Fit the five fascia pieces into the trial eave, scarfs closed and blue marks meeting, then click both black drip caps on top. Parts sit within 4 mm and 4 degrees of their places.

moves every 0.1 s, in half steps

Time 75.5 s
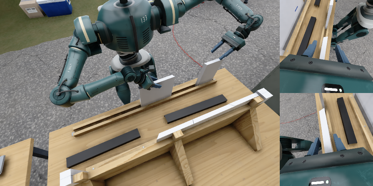C554 R515652370569568526535500406042e408614329 L600635403429565473464500593061e599578478

R500500500500500500460
R500500500500500500463
hold
hold
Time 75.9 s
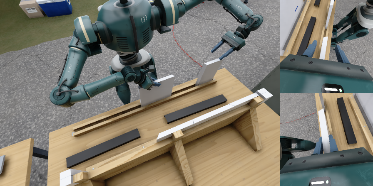C554 R515651370569568526535500406019e408614329 L600635403429565473464500593061e599578478

hold
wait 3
R500474500
R500448497
R504430485
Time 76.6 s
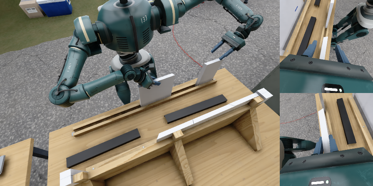C554 R515647370568569525535500406019e408611328 L600635403429565473464500593061e599578478

R504434465
R505456431
R499482406
R475496398
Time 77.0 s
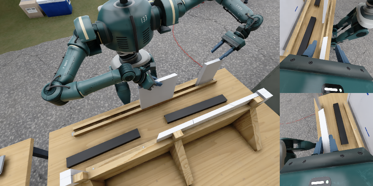C554 R516638357568568526535500406019e405605327 L600635403429565473464500593061e599578478

R449498405
R432500415
R427498418
R427498418
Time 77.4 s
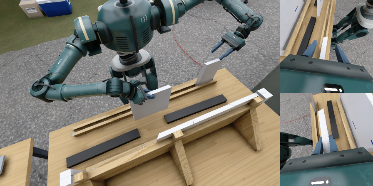C554 R503638338569568526535500406019e391604332 L600635403429565473464500593061e599578478

R426498420e449488526
R426498420
R425498417500500500500
R427498418
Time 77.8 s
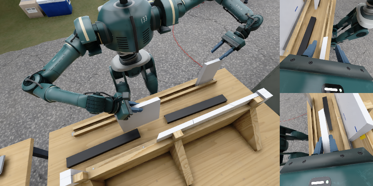C554 R488638321569568526535500406019e381603337 L600635403429565473464500593061e599579478

R427500418
R426498420
R426498420
R427498418
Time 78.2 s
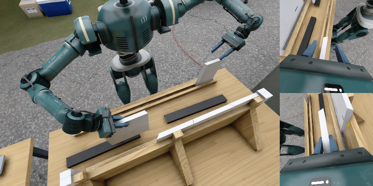C554 R472638304569568526535500406019e378603340 L600635403429565473464500593061e599579478

R427498418
R428498419
R430498423e519492485
R443498436e522488482
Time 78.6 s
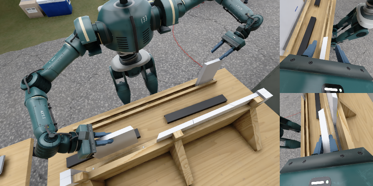C554 R457638287569568526535500406019e381602338 L600635403429565473464500593061e599578478

R458496453e521492483
R478498476
hold
hold
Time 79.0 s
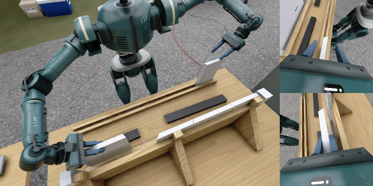C554 R451638281569568525535500406019e383601336 L600635403429565473464500593061e599578478

R500498500502500501500
R500498500
hold
hold
hold
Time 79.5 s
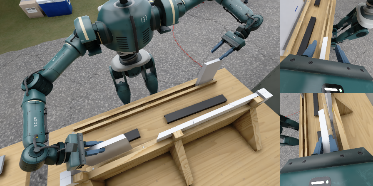C554 R451638281569568526535500406019e384601336 L600635403429565473464500593061e599578478

R506496482498500499500
R513496464
R515496458498500499500 L500500500
R513496464
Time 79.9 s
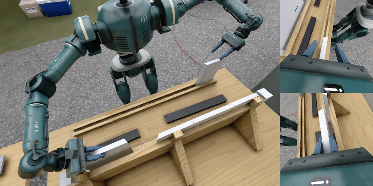C554 R453638275569568526535500406019e390601332 L600635403429565473465500593061e599578478

R510496470
R510498475
R502514484
R498528493
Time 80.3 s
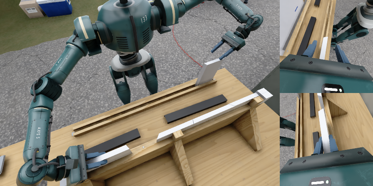C554 R455639270569568526535500406019e397601329 L600635403429565473465500593061e599578478

R494536495
R494532495
R491522495
R491512495
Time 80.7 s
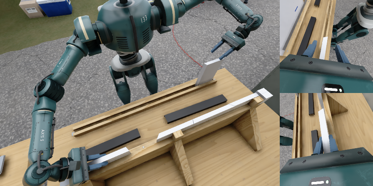C554 R453645270569568525535500406019e398604329 L600635403429565473464500593061e599578478

R492510497
R497510498
R498508499
hold
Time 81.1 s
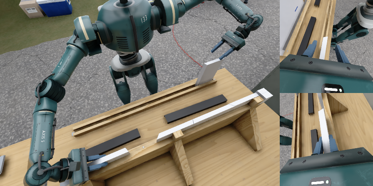C554 R453647269569568525535500406019e399604329 L600635403429565473464500593061e599578478

hold
R498506499500500500519
R498504499
hold
hold
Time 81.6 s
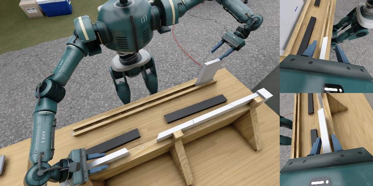C554 R452647269569568525534500406038e399604329 L600635403429565473464500593061e599578478

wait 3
R500500500
hold
hold
R500476500 L501522496500500500492
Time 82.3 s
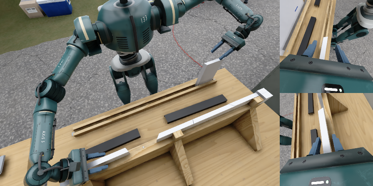C554 R452647269569568525535500406038e399604329 L600635403429565473464500593061e599578478

R500448500 L501546493500498500488
R496428505 L499558494
R490426513500500500505 L501554498500500500494
R470444535 L501548498
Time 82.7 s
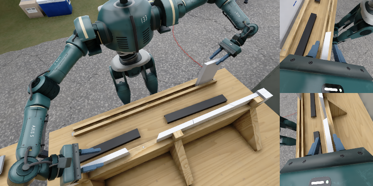C554 R451633271569568525535499406043e395599329 L600646402429565473464500593046e601581475

R450466558500500500504 L498542499500500500460
R438486574 L498524499501500498460
R434492578501500498505 L499508502501500498463
R435496581
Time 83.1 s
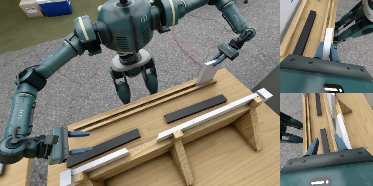C554 R438630286569568525534499406052e376599341 L600651402430566473464500593019e602583474

R436496580501498498504
R436496580
R434498578503500500504
R434498578
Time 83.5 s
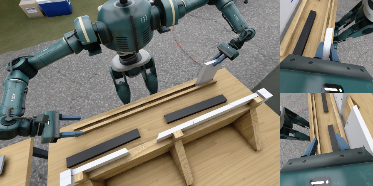C554 R425629302569568525534500406060e361595356 L600651402430566473464500593019e602583474

R438496574
R451496561501498498500
R464498543
R482500524
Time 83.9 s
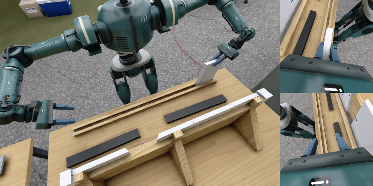C554 R416628314570567526535500406060e353589370 L600651402430566473464500593019e602582474

R494500508500500500503
hold
hold
hold
hold
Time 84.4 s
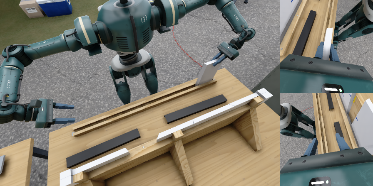C554 R416628314570567525535500406061e353589371 L600651402430566473464500593019e602583474

hold
hold
hold
L501472498
L501446496
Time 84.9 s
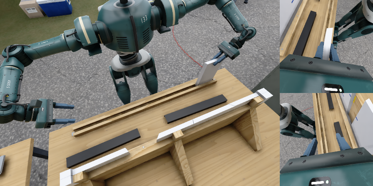C554 R416628314570567526535500406063e353589371 L600647401430566473464500593019e602582474

L503432480
L505438461499500502500
L502460428
L493484404
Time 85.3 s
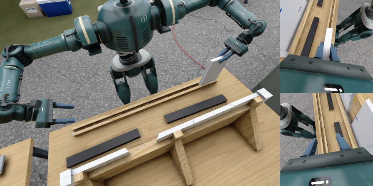C554 R416628314570567525535500406063e353589371 L600637391429566473464499593019e603584472

L462498402
L435500414
L415498424
L409496428
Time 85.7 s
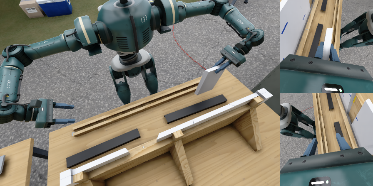C554 R416628314570567525535500406063e353589371 L587637373429566473464500593019e607593461

L410498430
L411498429
L411496429
L410496430
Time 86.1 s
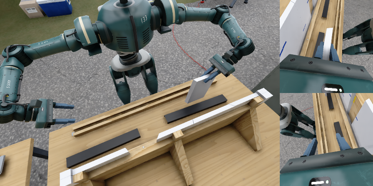C554 R416628314570567525535500406063e353589371 L568637358429566474464499593019e608601450

L410498430497498500500e499528429
L410500430
L413498430
L413498430500500500500
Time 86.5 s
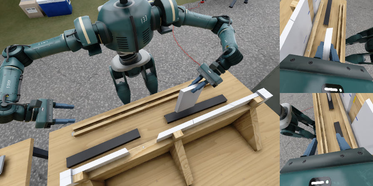C554 R416628314570567525535500406063e353589371 L549637344430566473464500593019e607607434

L413496430
L410498430
L410498430
L411498432
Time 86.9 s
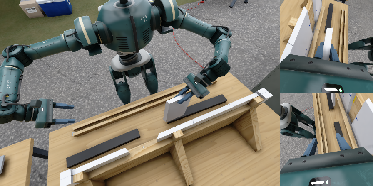C554 R416628314570567525535500406063e353589371 L531637329430566473464500593019e601612414

L413498430
L411500432
L411498429
L413498430
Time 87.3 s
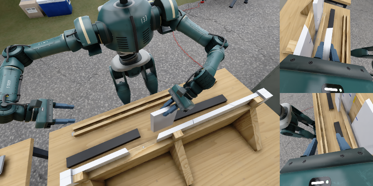C554 R416628314570567525535500406063e353589371 L512637314429566473464500593019e590613395

L413498430e432490425
L411498432
L414498431
L417498434
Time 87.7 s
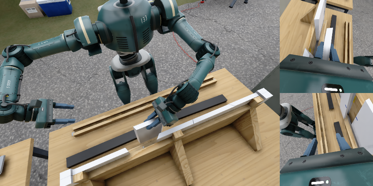C554 R416628314570567525535500406063e353589371 L493637300429566473464500593019e574611379

L432498445
L451498459
L476500479
L493500492
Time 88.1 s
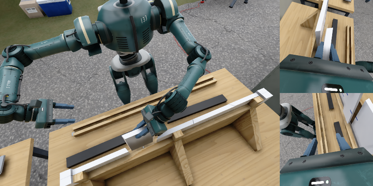C554 R415628314570567526535500406063e353589371 L484637293430566473464500593019e561609372

hold
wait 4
L503498500
hold
hold
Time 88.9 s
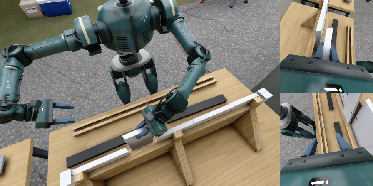C554 R416628314570567526535500406063e353589371 L485637293429565473464500593019e561609372

hold
L508498483
L514498465
L514498463500502500500
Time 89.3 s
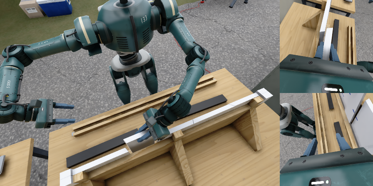C554 R416628314570567525535500406063e353589371 L486637288429565473464499593019e559609371

L510498470
L508498476
L509498479
hold
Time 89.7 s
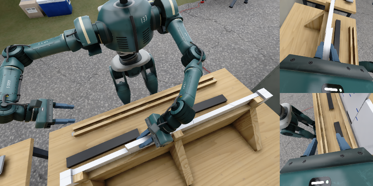C554 R416628314570567525535500406063e353589371 L488637283429565474464498593019e553607368

hold
L505498496497500498500
hold
L505500496
L504512498
L504524498
L504534498
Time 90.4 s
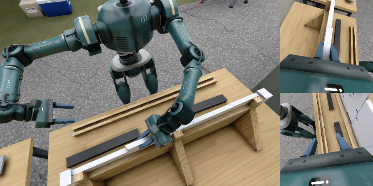C554 R415628314570567525535500406063e353589371 L488639283429566474464499593019e552607368

L504532498
L504526498
L504520498
L504518498
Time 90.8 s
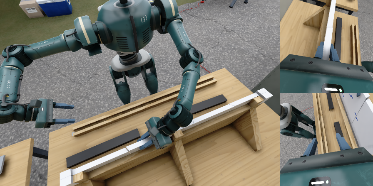C554 R415628314570567525535500406063e353589371 L488645283429566474464499593019e552610369

L503516500
hold
hold
L504504498498500499519
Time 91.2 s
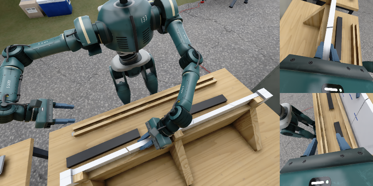C554 R415628314570567525535500406063e353589371 L488646283429565474464499593019e552611369

hold
L500500500
hold
hold
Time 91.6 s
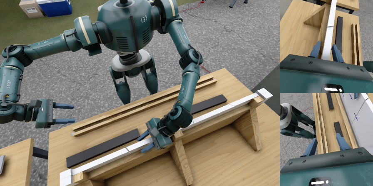C554 R416628314570567525535500406063e353589371 L488646283430566473464500593038e552611369

hold
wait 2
R509520492500500500503 L500472500
R521542483501500498509 L502444501
R534564476501498498500 L507424508
